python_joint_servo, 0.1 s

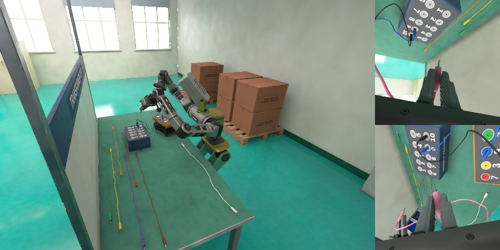R joints 152 74 -97 109 127 -94 -60, 337 -268 349, 46 43 -78, -80 -18 -57, 10. L joints 104 15 -54 78 87 -85 -4, 512 -33 352, 42 -60 -68, 89 41 19, 10. Torso joints 270. Base. Camera 734 1214 858, -37 -81 -46, -91 41 2
right.servo_j([2.656, 1.300, -1.685, 1.898, 2.212, -1.634, -1.054])
right.gripper.move(0.010)
left.servo_j([1.811, 0.269, -0.938, 1.355, 1.512, -1.484, -0.076])
left.gripper.move(0.010)
torso.move(0.270)
base.move(0.000, 0.000, 0.000)

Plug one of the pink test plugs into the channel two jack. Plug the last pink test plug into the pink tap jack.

right.servo_j([2.665, 1.431, -1.645, 1.966, 2.266, -1.587, -1.054])
right.gripper.move(0.000)
left.servo_j([1.843, 0.157, -0.971, 1.180, 1.474, -1.460, -0.145])
left.gripper.move(0.000)
